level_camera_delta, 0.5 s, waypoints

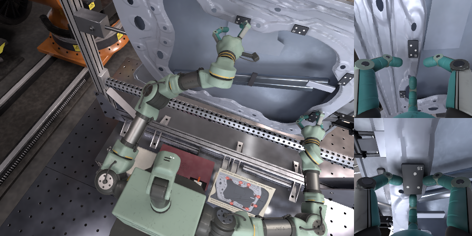R 706 883 584, 38 1 93, -80 -50 33, 44, tips 0 -31 132, 26 15 132, -25 15 132. L 235 507 700, 33 0 94, 47 86 -17, 47, tips 0 32 133, 28 -16 133, -27 -16 132. Base. Camera 2155, 3 85 53, 100 -4 0

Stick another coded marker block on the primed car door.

R499500499502500500485t500504498i496496498m501500500 Lt500501500i500500500m500501500
